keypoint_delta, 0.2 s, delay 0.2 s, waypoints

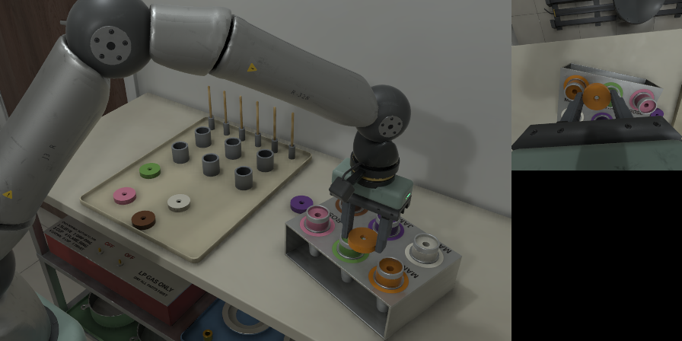R 162 584 646, -1 100 0, -81 -1 58, 48. Base. Camera 735, -1 57 82, 100 2 0

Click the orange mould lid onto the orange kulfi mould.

R541512477494499504510501492 B500501500
